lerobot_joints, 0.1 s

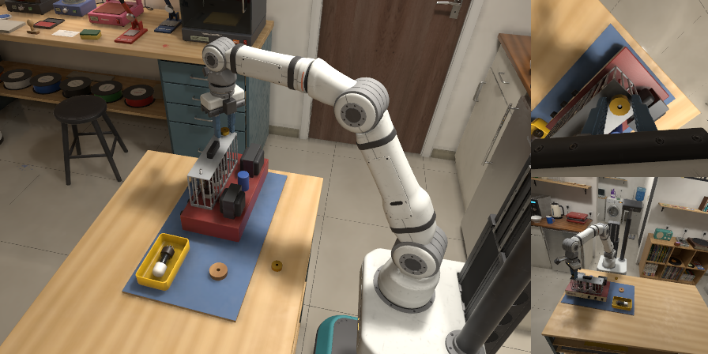R joints 19 27 65 0 88 23, 614 -191 1049, 0 0 -100, -67 -75 0, 34. Torso joints 339. Base. Camera 315 731 1698, 14 -75 -65, -98 -21 2
{"j1.pos": 18.9, "j2.pos": 26.9, "j3.pos": 65.4, "j4.pos": -0.2, "j5.pos": 87.8, "j6.pos": 22.9, "grip.pos": 31, "t1.pos": 339.4, "forward.pos": 0.0, "left.pos": 0.0, "turn_left.pos": 0.0}

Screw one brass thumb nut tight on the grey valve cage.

{"j1.pos": 18.9, "j2.pos": 26.8, "j3.pos": 65.3, "j4.pos": -0.2, "j5.pos": 87.8, "j6.pos": -6.6, "grip.pos": 31, "t1.pos": 339.4, "forward.pos": 0.2, "left.pos": 0.0, "turn_left.pos": 0.0}
